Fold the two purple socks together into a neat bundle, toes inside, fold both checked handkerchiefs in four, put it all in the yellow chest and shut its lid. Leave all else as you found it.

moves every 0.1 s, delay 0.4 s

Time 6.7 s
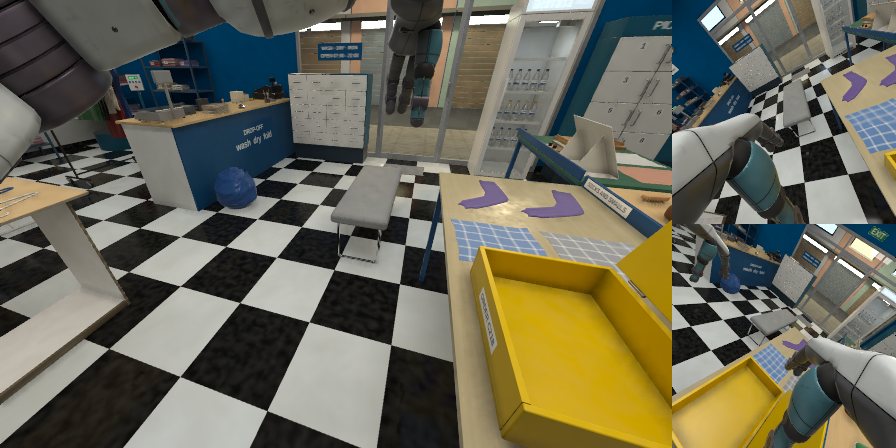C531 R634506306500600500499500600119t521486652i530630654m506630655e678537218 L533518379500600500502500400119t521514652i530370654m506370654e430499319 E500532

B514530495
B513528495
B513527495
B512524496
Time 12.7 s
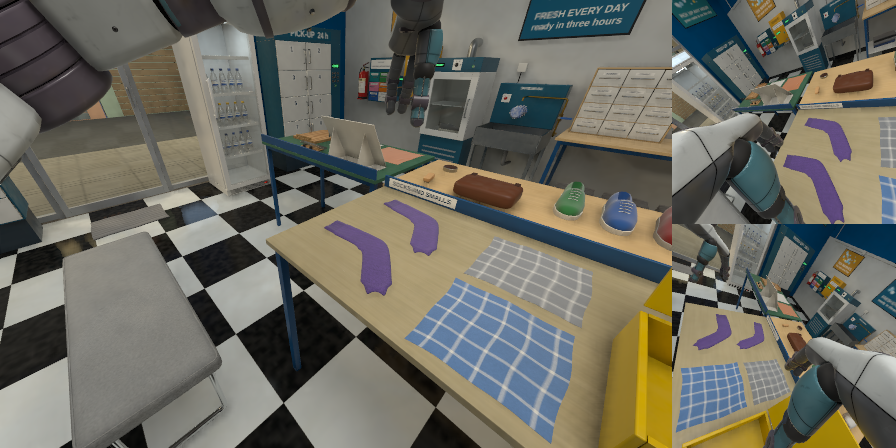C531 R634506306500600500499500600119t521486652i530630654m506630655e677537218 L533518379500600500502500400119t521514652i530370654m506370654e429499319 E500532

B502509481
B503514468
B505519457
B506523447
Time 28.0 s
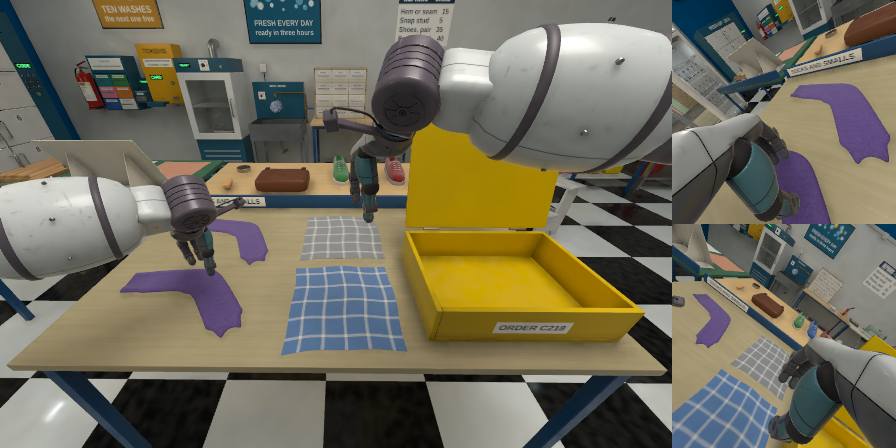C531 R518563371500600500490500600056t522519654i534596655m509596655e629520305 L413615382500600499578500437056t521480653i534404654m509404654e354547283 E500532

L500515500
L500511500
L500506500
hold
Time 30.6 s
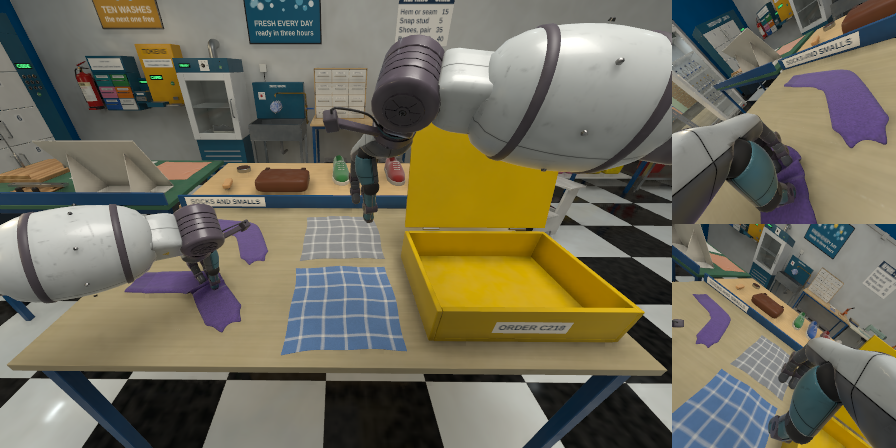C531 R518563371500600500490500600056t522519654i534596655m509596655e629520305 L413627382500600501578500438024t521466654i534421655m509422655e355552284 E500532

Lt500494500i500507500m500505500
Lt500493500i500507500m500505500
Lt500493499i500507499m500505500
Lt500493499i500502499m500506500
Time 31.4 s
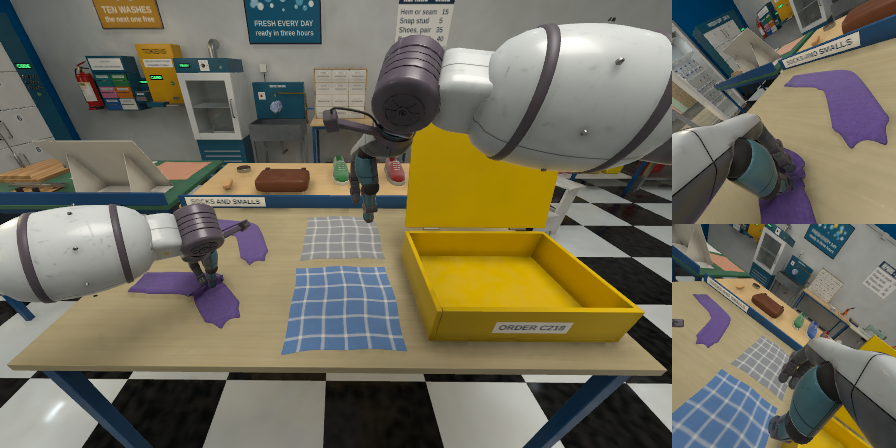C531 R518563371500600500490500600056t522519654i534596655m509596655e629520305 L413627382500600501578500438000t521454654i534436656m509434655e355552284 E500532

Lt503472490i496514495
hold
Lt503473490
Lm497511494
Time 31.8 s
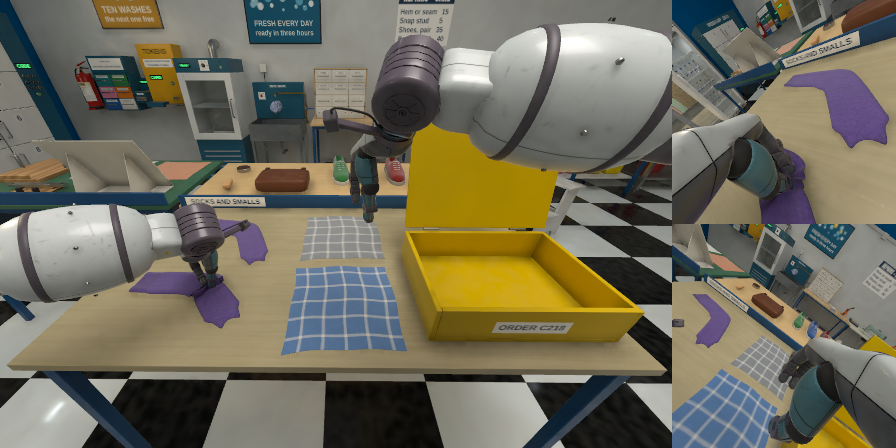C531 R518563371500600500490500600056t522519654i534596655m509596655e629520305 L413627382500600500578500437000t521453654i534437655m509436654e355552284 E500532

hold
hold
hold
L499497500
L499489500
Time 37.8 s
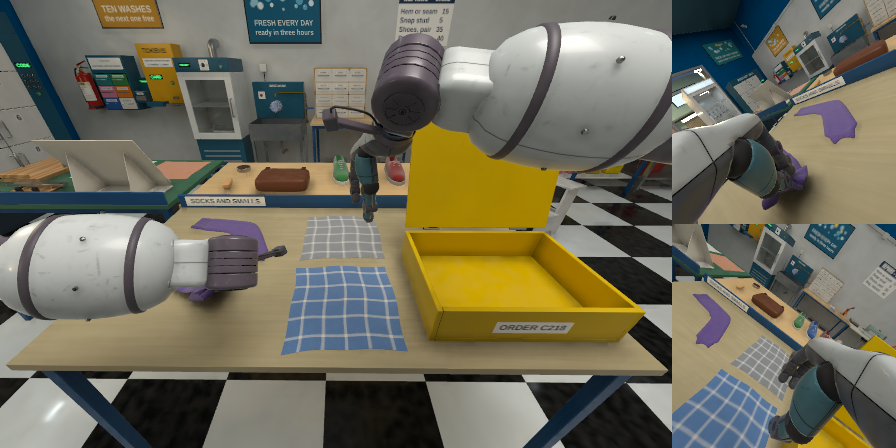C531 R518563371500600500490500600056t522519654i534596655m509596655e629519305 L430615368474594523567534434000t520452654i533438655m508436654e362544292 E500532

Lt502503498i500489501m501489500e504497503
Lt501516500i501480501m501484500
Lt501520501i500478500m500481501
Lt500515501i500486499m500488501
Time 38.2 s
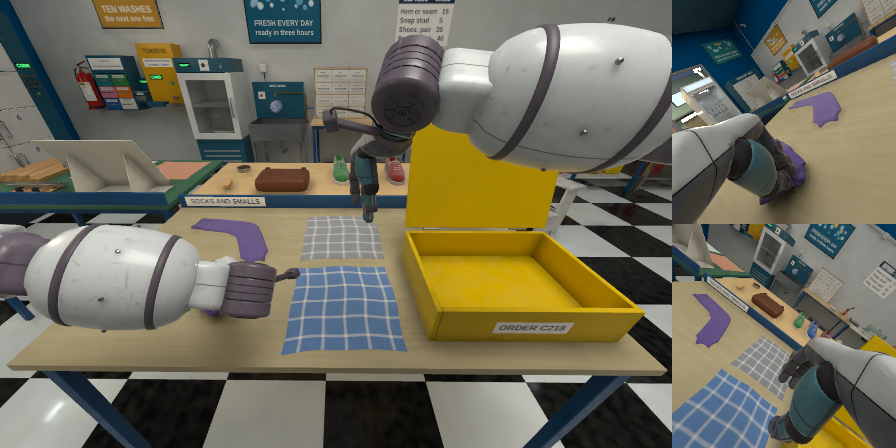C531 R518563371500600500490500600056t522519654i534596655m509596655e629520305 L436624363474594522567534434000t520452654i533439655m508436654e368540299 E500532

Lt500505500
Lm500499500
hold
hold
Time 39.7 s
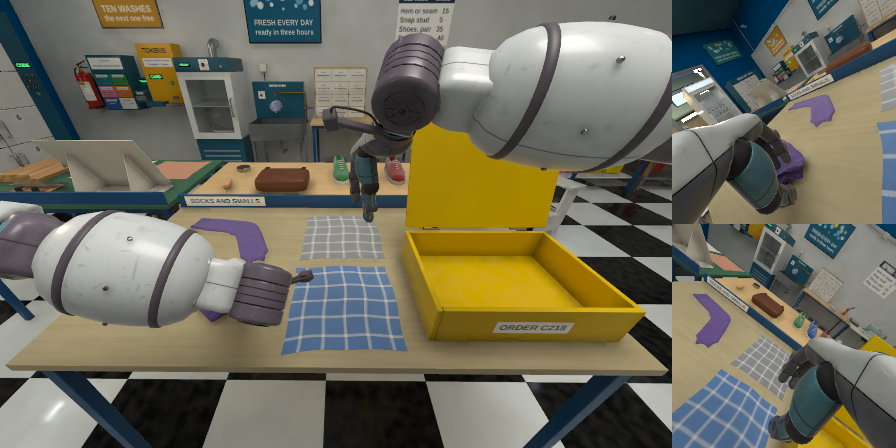C531 R518563371500600500490500600056t522519654i534596655m509596655e628519305 L444617357474594522567534434035t521469653i534415654m509414655e374531303 E500532

L485498558497503495500e500502500
L485498556497503495500e502502502
L484497556498503496500e505504505
L484499557498503496500t500501500e508503507
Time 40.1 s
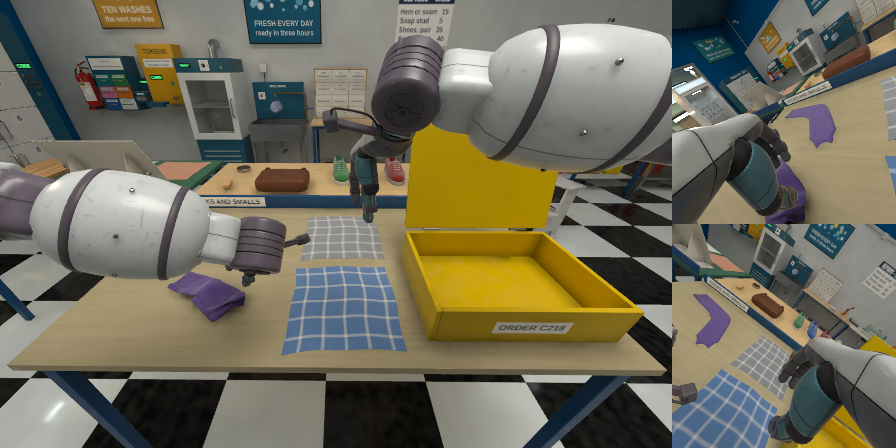C531 R518563371500600500490500600056t522519654i534596655m509596655e629520305 L441610374477596518567528431044t521474653i534410654m509410655e375523302 E500532

L484500557498503495500
L485500557497502495500
L485499557497502496500
L486500556498503496500
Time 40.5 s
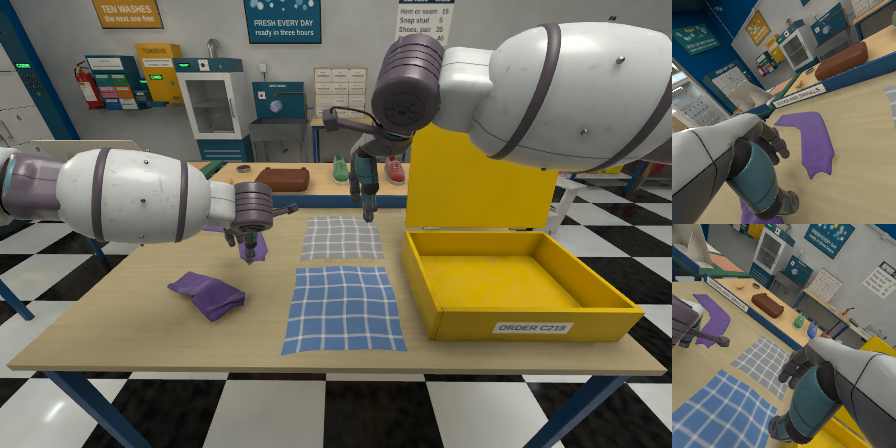C531 R518563371500600500490500600056t522519654i534596655m509596655e628520305 L434609397484598512566520428055t521480653i534404654m509404655e376524303 E500532

L485501556498503496500
L485504553498503496500
L487506549498503496500
L489508539498502496500
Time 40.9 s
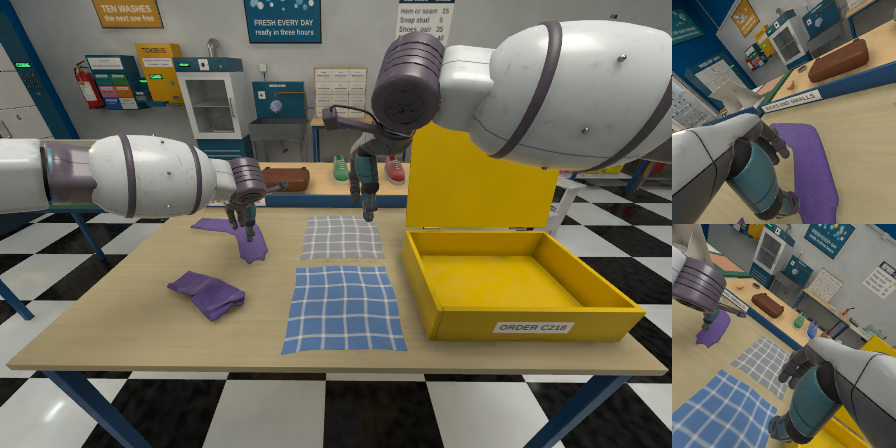C531 R518562371500600500490500600056t522519654i534596655m509596655e629519305 L428608420490599507565512425056t521480653i534404654m509404655e383526308 E500532

L492508528498502496500
L495506515
hold
hold
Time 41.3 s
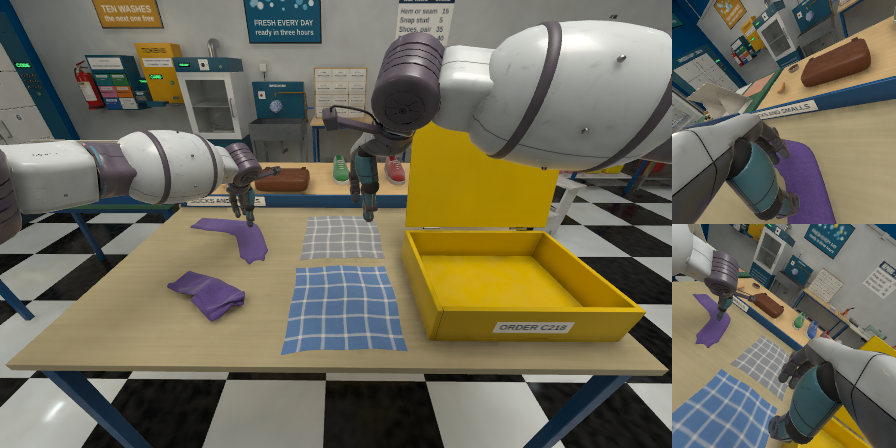C531 R518562371500600500490500600056t522519654i534596655m509596655e629519305 L422610441496600502562504422056t521480653i534404654m509404655e394533316 E500532

L500500500
L500502501
L501509501
L501517500
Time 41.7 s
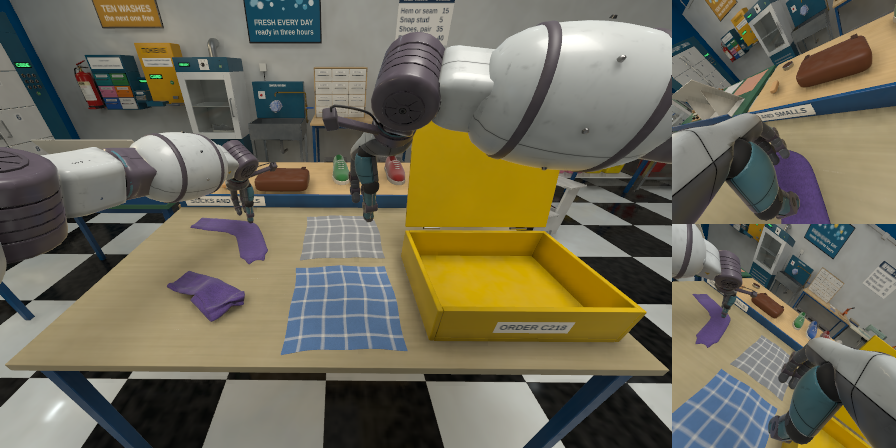C531 R518563371500600500490500600056t522519654i534596655m509596655e629519305 L420612449500600499561499420056t521480653i534404654m509404655e400537320 E500532

L501524500
L501526500
L501525500
L500520500e503508501
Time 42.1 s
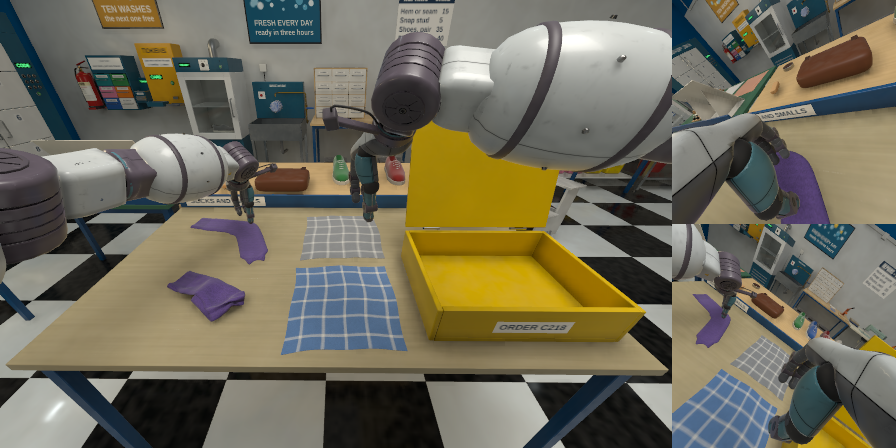C531 R518562371500600500490500600056t522519654i534596655m509596655e629519305 L420613449500600500561500420056t521480653i534404654m509404655e400538320 E500532

L500515500e503503500
L500510500e502503500
L500507499
hold
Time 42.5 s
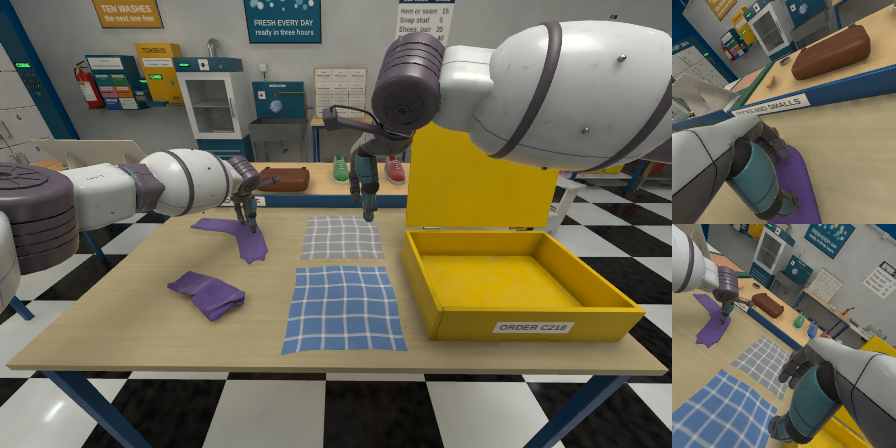C531 R518562371500600500490500600056t522519654i534596655m509596655e629519305 L421623449500600500561500420056t521480653i534404654m509404655e401543321 E500532

Lt500496500i500503500m500503500
Lt500495500i500505500m500505500
hold
Lt500495500i500505500m500505500
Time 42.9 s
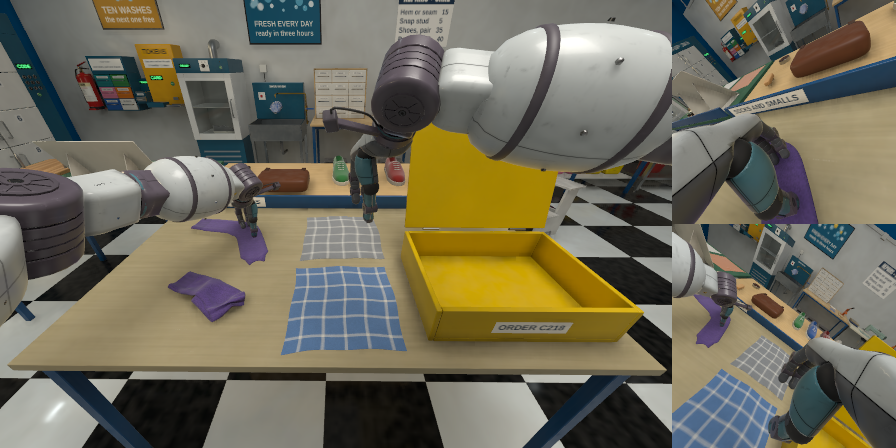C531 R518563371500600501490500600056t522519654i534596655m509596655e628520306 L421627450500600501561501420056t521480653i534404654m509404654e402545322 E500532

L500507500t500495500i500505500m500504500
Lm500504500
Lt500495500i500505500m500504500
Lt501494499m500504500
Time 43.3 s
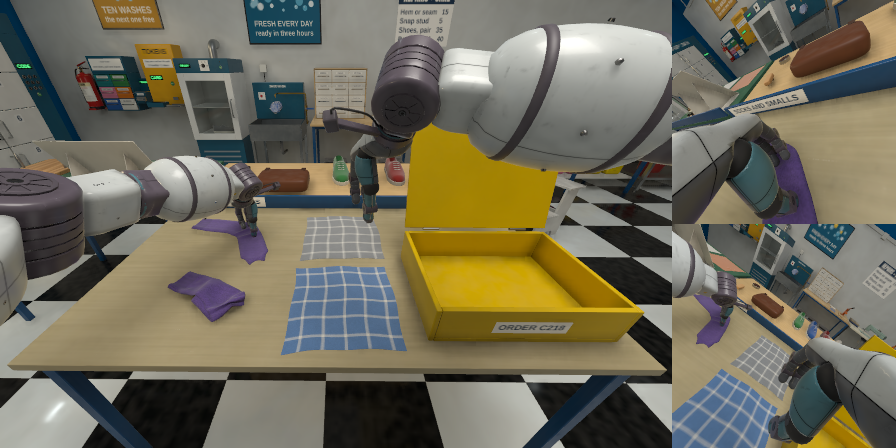C531 R518563371500600500490500600056t522519654i534596655m509596655e628520305 L421627450500600500561500420050t521478653i534408654m509408654e402545322 E500532

Li500505500m500504500
Lt501494500i500505500m500504500
Lm500504500
Lt500496500i500505500m500504500
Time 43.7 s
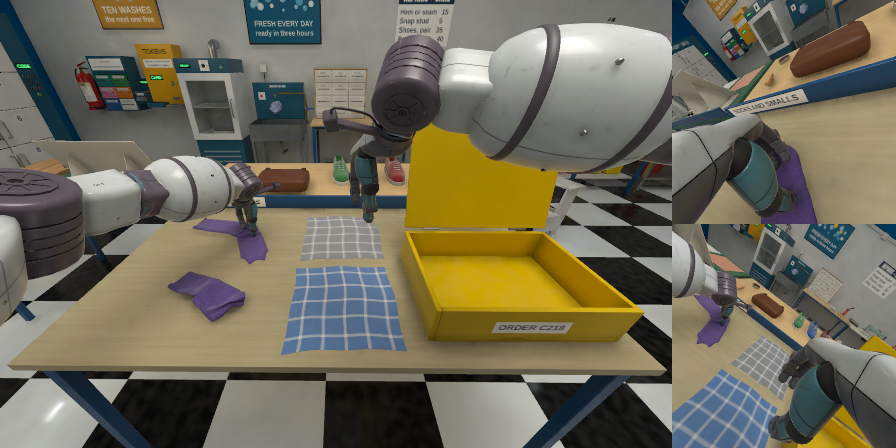C531 R518563371500600500490500600056t522519654i534596655m509596655e628520305 L421627450500600500561500420042t521475654i534413654m509413654e402545322 E500532

Lt500495500i500505500m500504500
Lt500495500i500505500m500504500
Lt500495500i500505500m500504500
Lt500494500i500505500m500504500
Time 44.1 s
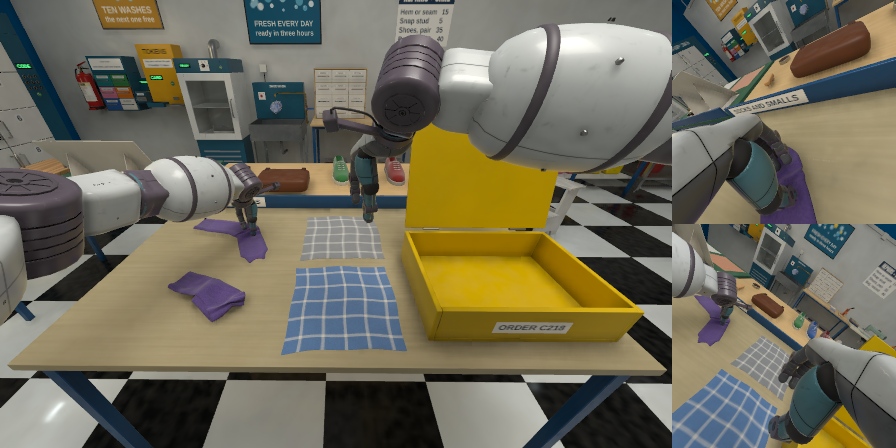C531 R518563371500600500490500600056t522519654i534596655m509596655e628520305 L421627450500600501561501420032t521470653i534417654m509418654e402545322 E500532

Lt500494500i500505500m500504500
Lt500494500i500505500m500504500
Lt501494500i500505500m500504500
Lt501493499i500505500m500504500
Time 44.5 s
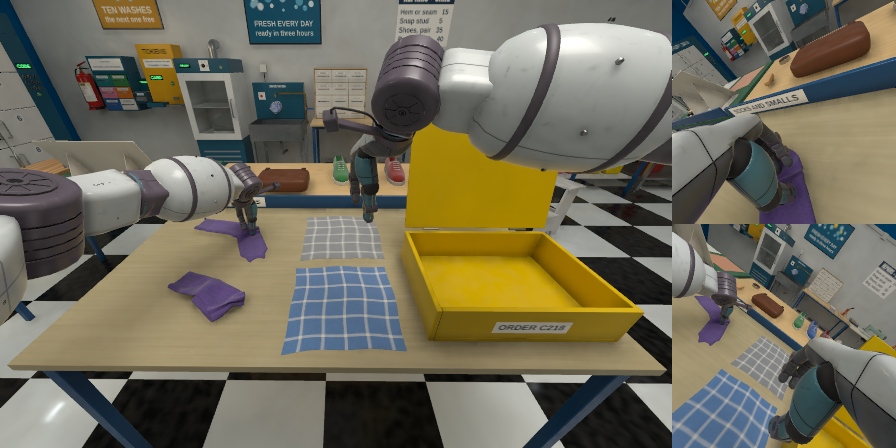C531 R518563371500600500490500600056t522519654i534596655m509596655e628520305 L421626450500600501561500420023t521466653i534423655m509423654e402545322 E500532

Lt501493499i500505500m500504500
Lt500494500i500505500m500505500
Li499506500m500505500
Lt500495500i499500500m500505500
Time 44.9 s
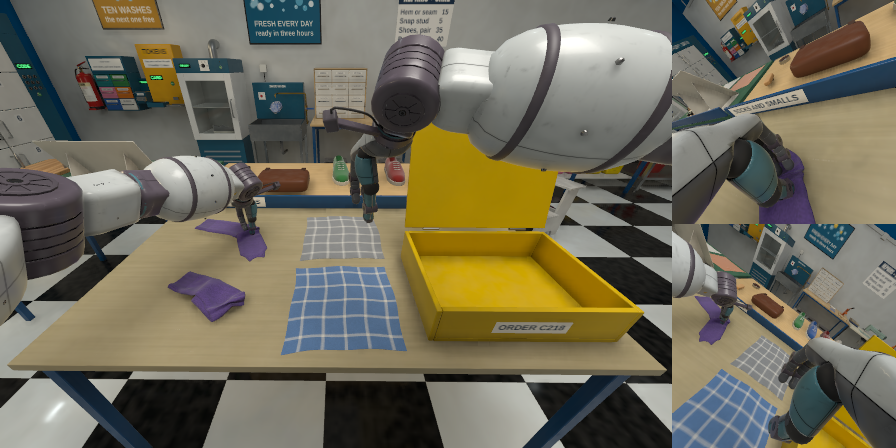C531 R518563371500600500490500600056t522519654i534596655m509596655e628520305 L421626450500600501561500420012t521460654i534429655m509428654e402545322 E500532

Lt500493500m500505500
Lm500505500
Lt501494498i500503499m500502499
Lt502484494i499509497m499507496
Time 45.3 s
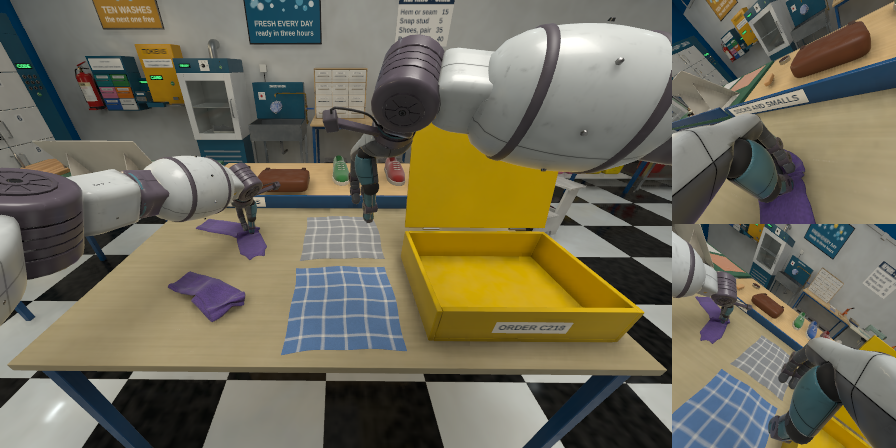C531 R518563371500600500490500600056t522519654i534596655m509596655e628520305 L421626450500600501561501420001t521455654i534435655m509433655e402545322 E500532

Lt502475491i498513496m499511494
Lt503473490i497513496m498513494
hold
hold
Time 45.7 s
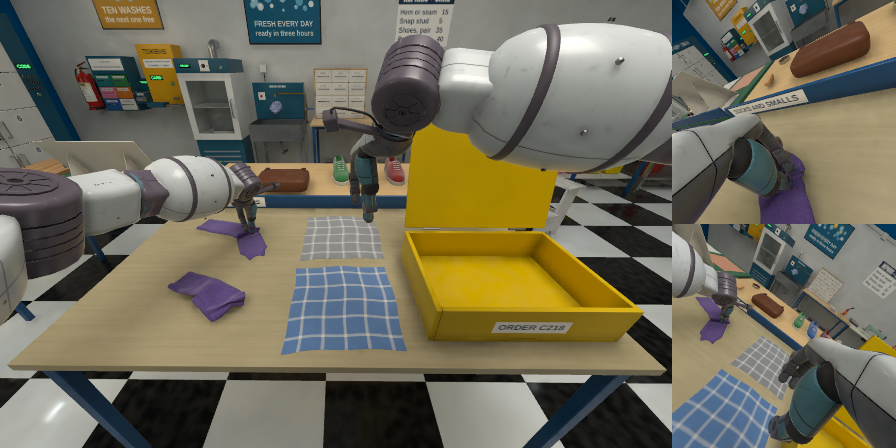C531 R518563371500600500490500600056t522519654i534596655m509596655e628520305 L421626450500600500561500420000t521453654i533435654m509435655e402545322 E500532

hold
hold
hold
hold
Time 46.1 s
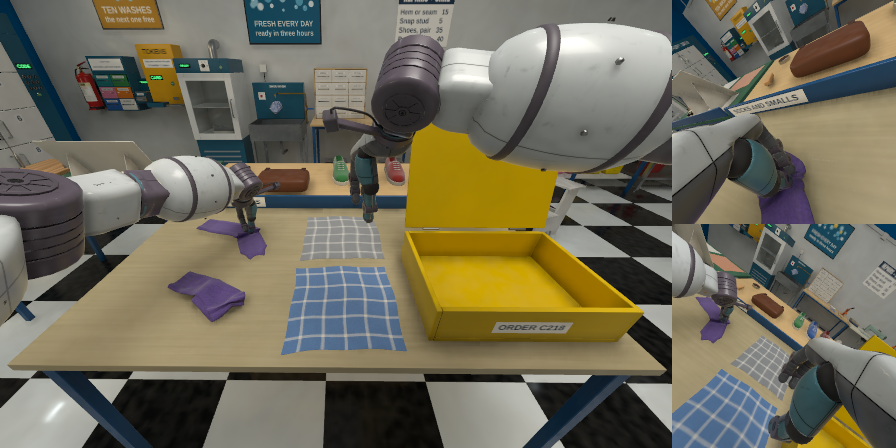C531 R518563371500600500490500600056t522519654i534596655m509596655e628520305 L421626450500600500561500420000t521450654i534437655m507438654e402545322 E500532

L500498500
L499489500
L498475499
L495464496
L491455492501499501500
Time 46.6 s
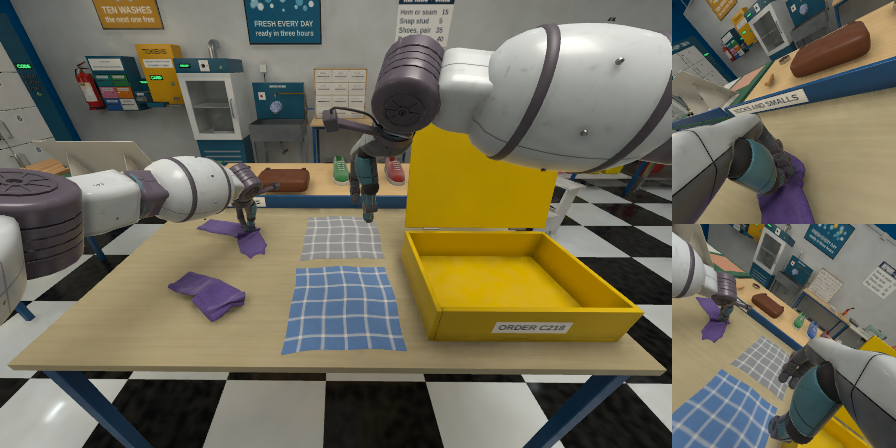C531 R518563371500600500490500600056t522519654i534596655m509596655e628520305 L421627450500600501561501420000t521444652i534438654m507440653e402545322 E500532

L487452489502498502500
L486450488503497503500
L484451487503497503500
L483452485502497504500
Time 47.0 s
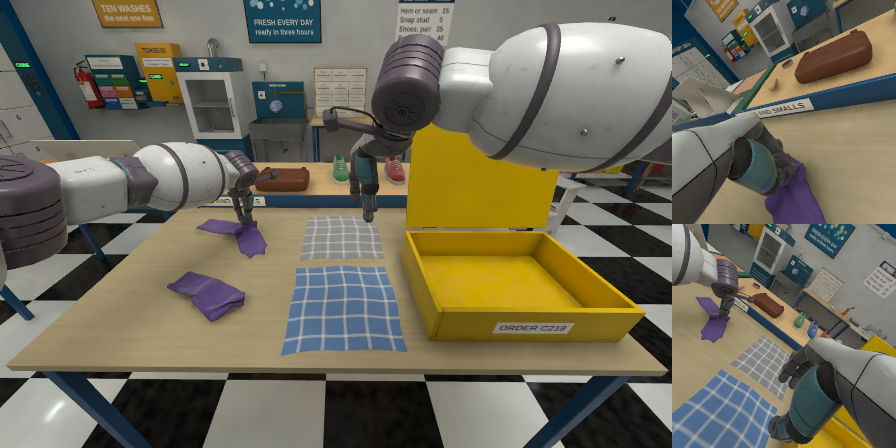C531 R518563371500600500490500600056t522519654i534596655m509596655e628520305 L419616448500600501561501421000t521444652i534438655m507440653e399539320 E500532

L482454481502497504500t501497499i499502499m502499500e480471481
L480461473502497503500
L476470465502497503500
L474481459502497503500t500498499i499503498
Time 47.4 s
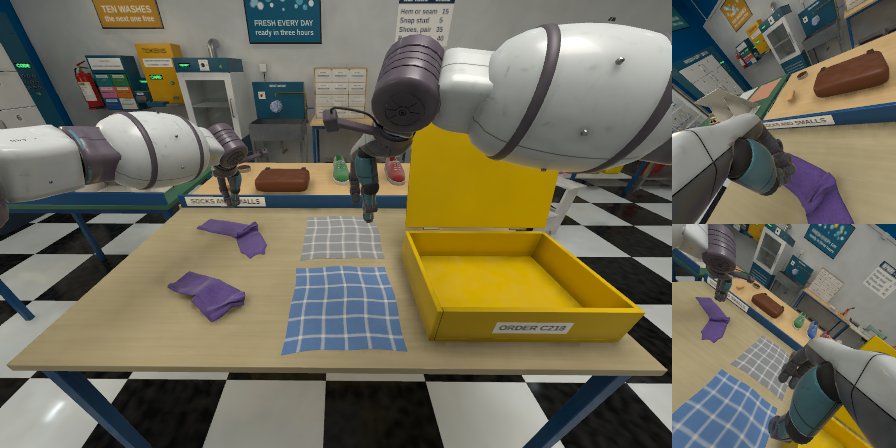C531 R518563371500600500490500600056t522519654i534596655m509596655e629520305 L412593442494600506564508424000t521444652i534438655m507440653e388526312 E500532

L474489455502497503500t500501500i499501499m499498501
L474493453502497503500t500504500i500500499m499497501
L475494454502497503500t500503500
L477495457502497503500t501502500i500501500e470498466
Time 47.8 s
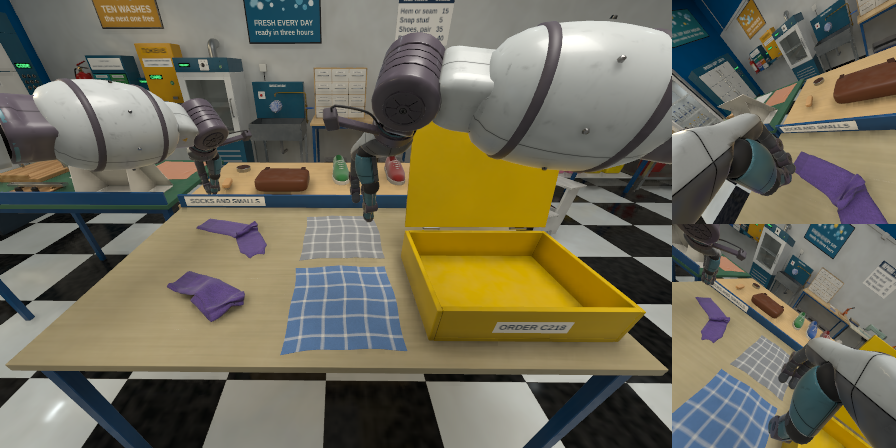C531 R518563371500600500490500600056t522519654i534596655m509596655e628520305 L404580431490599509566514426000t522445652i534436655m509438654e379518304 E500532

L480496462502497503500e476499471
L484496470502497503500e482500477
L488498478502497503500e488501484
L493500488501498502500
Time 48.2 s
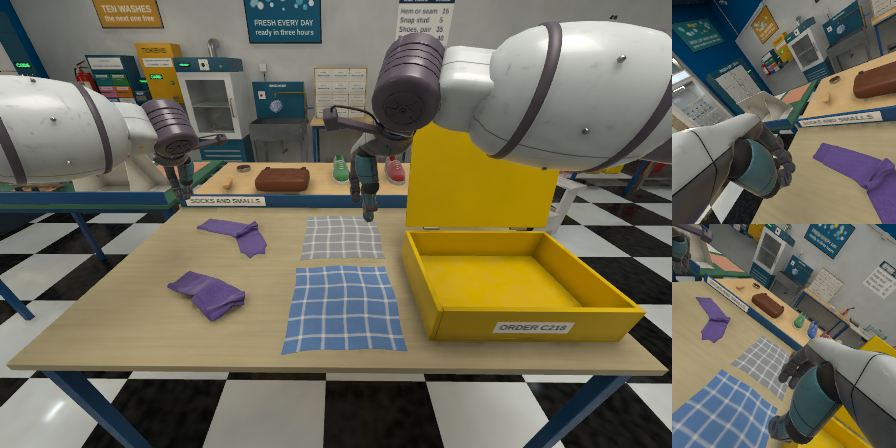C531 R518563371500600500490500600056t522519654i534596655m509596655e629520305 L394576412485598513569520430000t522446651i535435654m508438653e363516289 E500532

Lt501501500
hold
hold
L506507509498501499500i500500499
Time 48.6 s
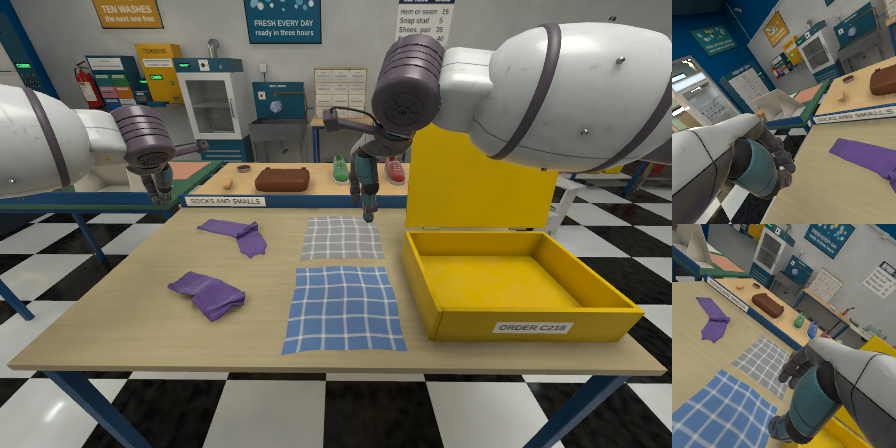C531 R518563371500600500490500600056t522519654i534596655m509596655e629520305 L388575400480597517570526434000t522447652i535435655m508436654e355516278 E500532

L512515518496502497500t501508501i501493501m500493501
L519523529496503497500t500521502i502482502m501479503
L523528535496503497500t500528501i501478501m500476501
L527531539497504496500t499522500i500480499m500483499
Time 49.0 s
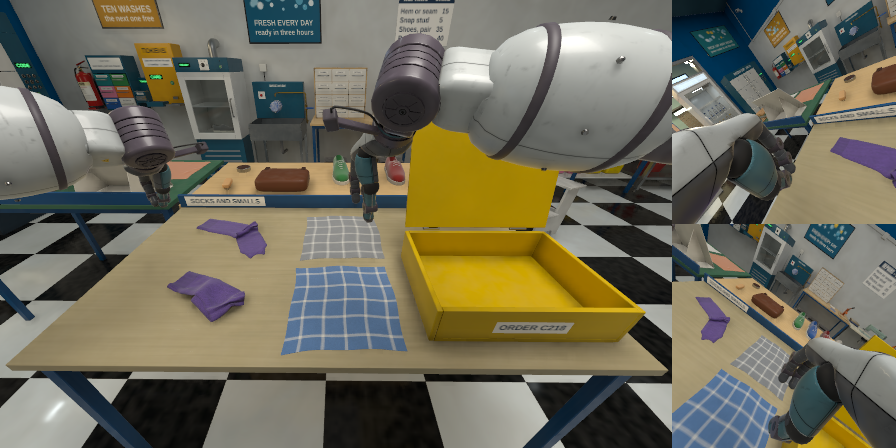C531 R518563371500600500490500600056t522519654i534596655m509596655e629520305 L388575400480597516570526434000t522448652i535435655m508436654e354516277 E500532

L528532539497504496500i498487498m500489498e531511536
L527533539497503496500i498493499e533513535
L527532540497503496500t500501500i499498500e535515534
L527533541498504496500e537518534
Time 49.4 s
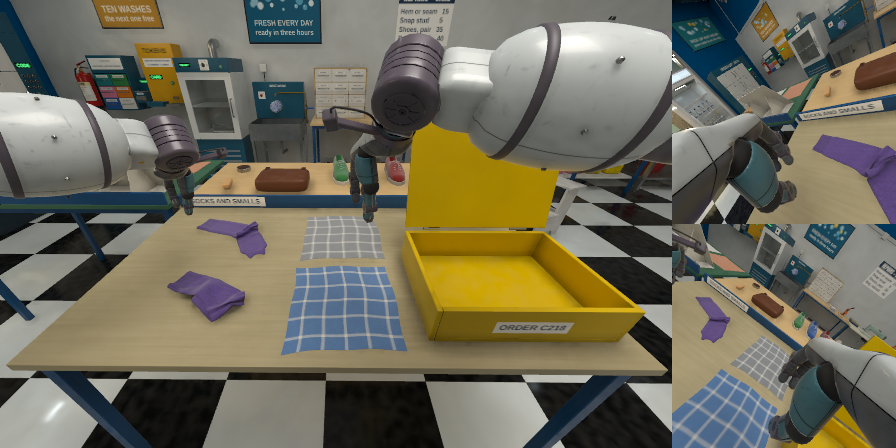C531 R518563371500600500490500600056t522519654i534596655m509596655e629519305 L396585412485598511569518430036t523471653i536416656m508414656e362518287 E500532

L528531541498504497500t499499500m501500500
L527529539497503497500i499501500
L525524536498503496500
L520518530498504496500
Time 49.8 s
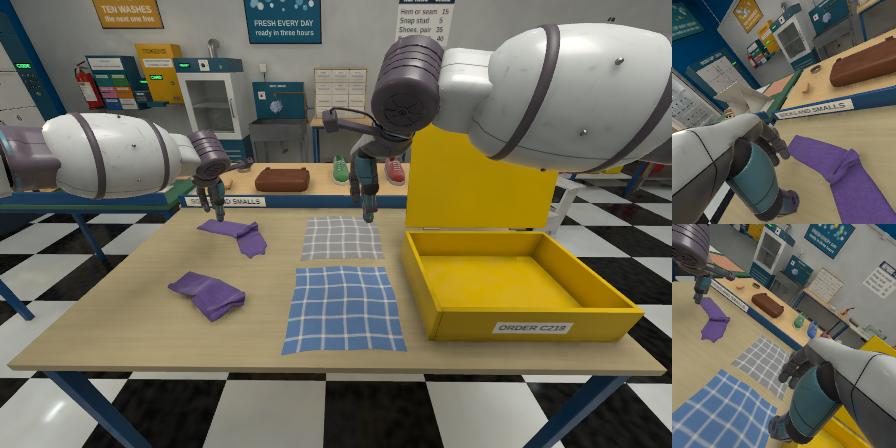C531 R518563371500600500490500600056t522519654i534596655m509596655e629520305 L407599429492600505566510426052t522478653i534406655m508406655e376524303 E500532

L514512523498504497500
L508505513
hold
hold
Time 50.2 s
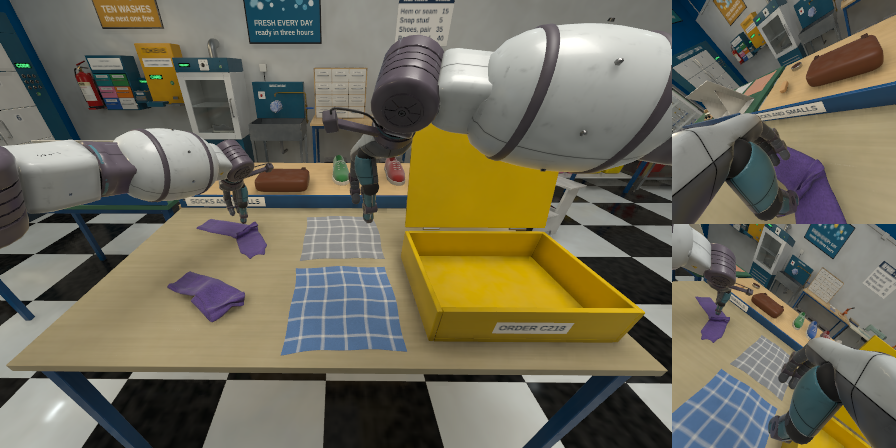C531 R518563371500600500490500600056t522519654i534596655m509596655e628520305 L418610444497600501563502422050t521477653i533407655m509406654e393532316 E500532

hold
hold
hold
L500509501
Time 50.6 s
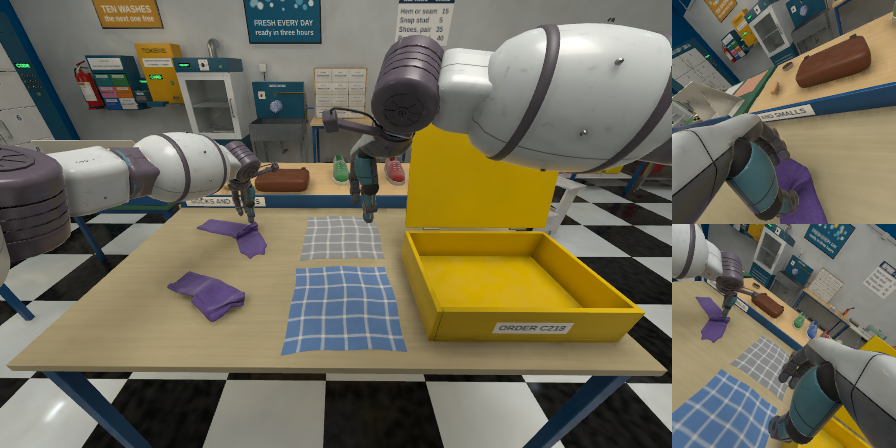C531 R518563371500600500490500600056t522519654i534596655m509596655e628520305 L421612449499600499561500420050t521477653i533407655m509406654e401537320 E500532

L500518500500500499500
L500525500
L499525500
L500524500
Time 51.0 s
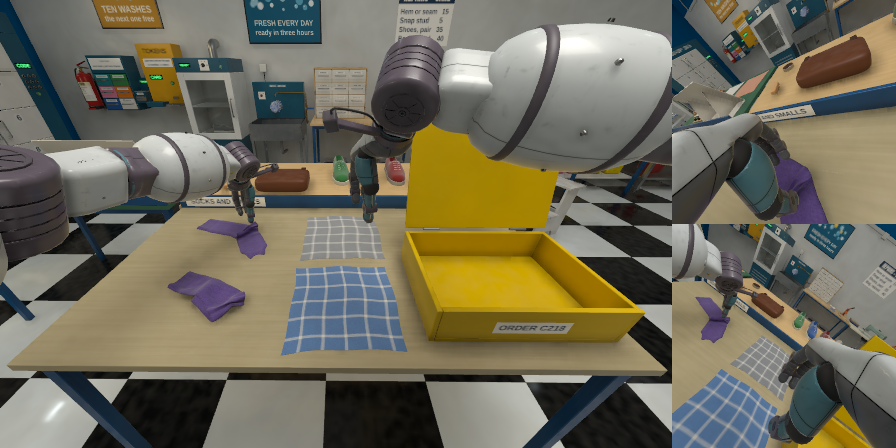C531 R518563371500600500490500600056t522519654i534596655m509596655e629520305 L421612449499600500561500420050t521477653i533407655m509406654e401537320 E500532

L500520500
L500514500
L500511500
hold
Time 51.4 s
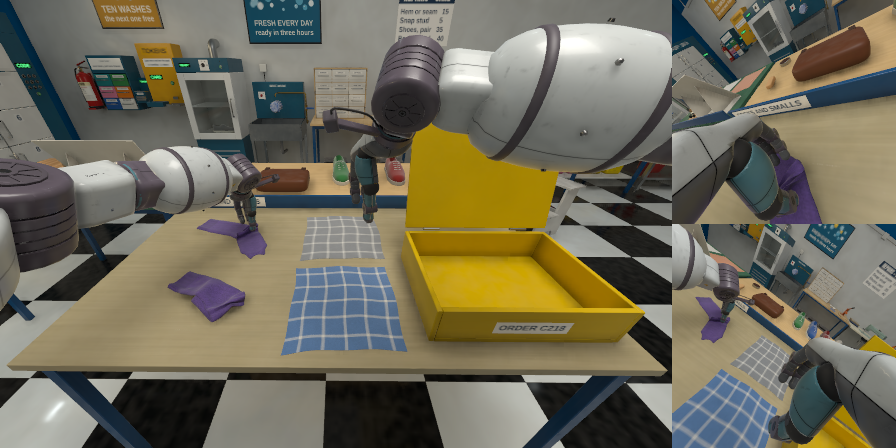C531 R518563371500600500490500600056t522519654i534596655m509596655e629520305 L421622449500600499560499420050t521477653i533407655m509406654e401541321 E500532

Lt500497500i500503500m500503500
Lt500496500i500505500m500505500
hold
L501505499t500496500i500505500m500504500
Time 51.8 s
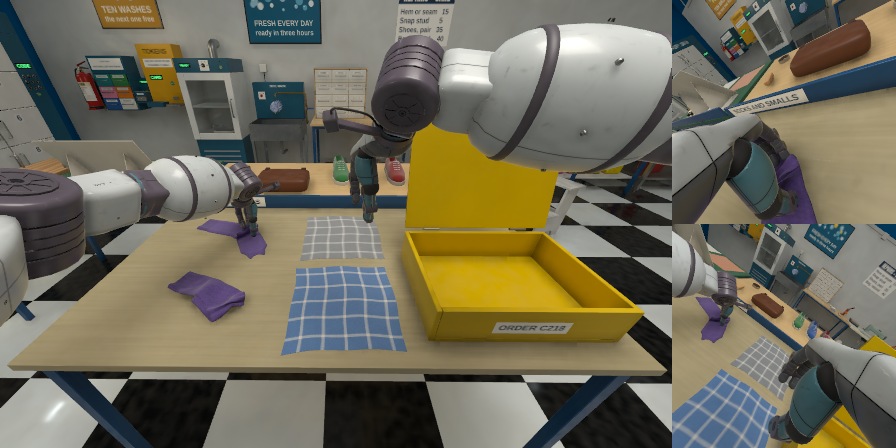C531 R518563371500600500490500600056t522519654i534596655m509596655e628520305 L421627450500600500561500420050t521477653i533408655m509407654e402545322 E500532

Li500505500m500504500
Lt500497500i500505500m500504500
Lt500496500i500505500m500504500
Li500505500m500504500
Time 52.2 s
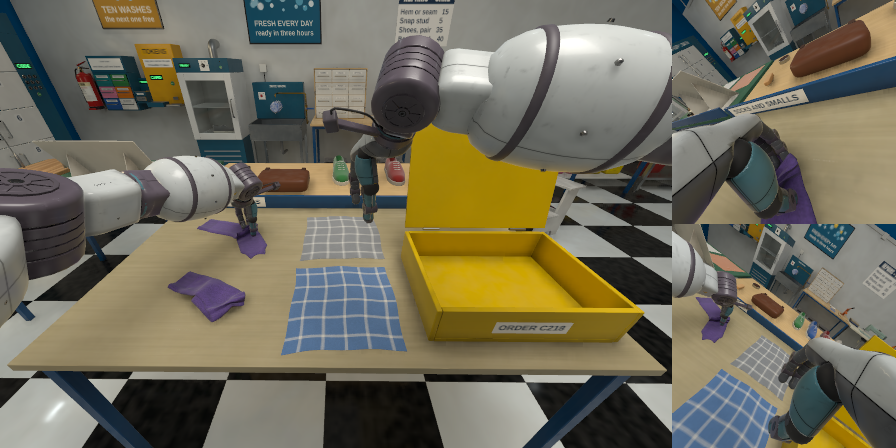C531 R518563371500600500490500600056t522519654i534596655m509596655e629520305 L421627450500600500561500420043t521475653i533411655m509411654e402545322 E500532

Lt501496500i500505500m500504500
Lt501496500i500505500m500504500
Lt500496500i500505500m500504500
L500505500500500500500t500496500i500505500m500504500
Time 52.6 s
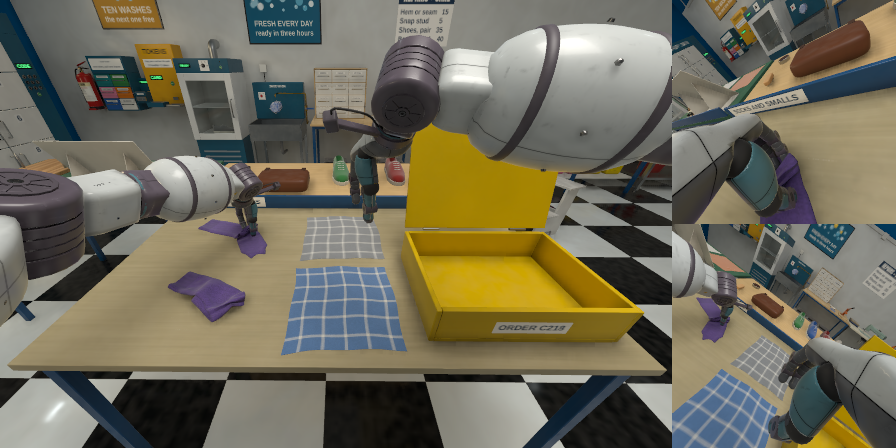C531 R518563371500600500490500600056t522519654i534596655m509596655e628520305 L421627450500600500561500420035t521472653i533417655m509416654e402545322 E500532

Lt500495500i500506500m500504500
Lt500495500i500506500m500504500
Lt500495500i500506500m500504500
Lt500495500i500506500m500504500
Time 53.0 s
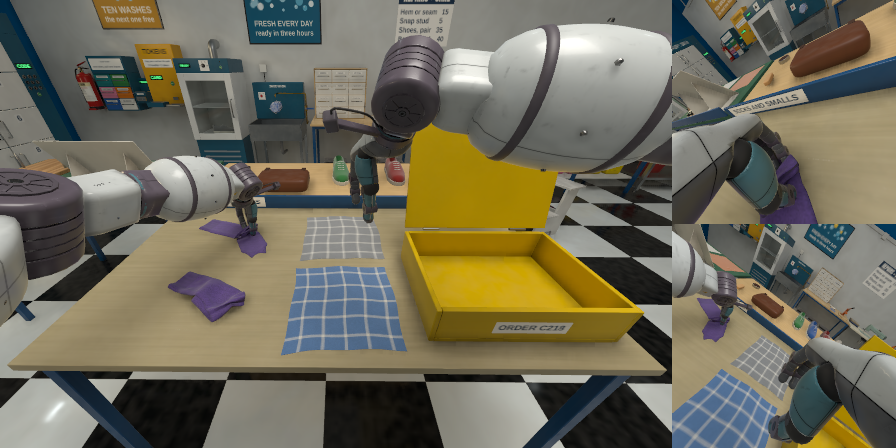C531 R518563371500600500490500600056t522519654i534596655m509596655e628520305 L421627450500600500561500420026t521468653i533423655m509422654e402545322 E500532

Lt501494500i500506500m500504500
Lt501494500i500506500m500504501
Lt500494500i500507499m500505500
Lt500494500i500506499m500505500
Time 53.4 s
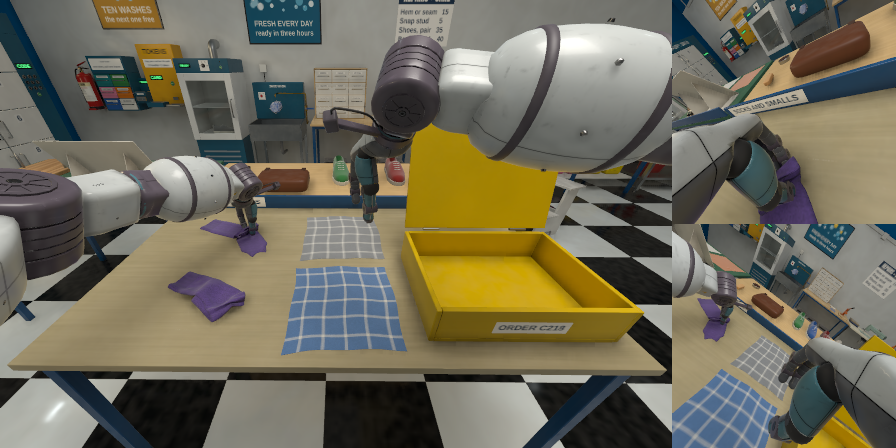C531 R518563371500600500490500600056t522519654i534596655m509596655e628520305 L421627450500600500561500420015t521464653i533430655m509427654e402545321 E500532

Lt500493500m500506500
Lt500498499m500505500
Lm500506499
Lt501487497i498506498m499504498
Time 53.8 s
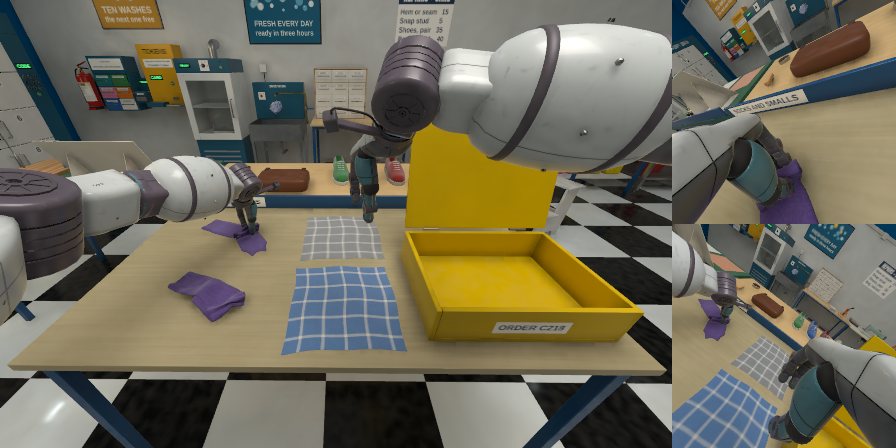C531 R518563371500600500490500600056t522519654i534596655m509596655e628520305 L421627450500600500561500420005t521459654i534437655m509432655e402545322 E500532

Lt502477494i497509497m499507496
Lt503470490i496512495m498509494
hold
hold
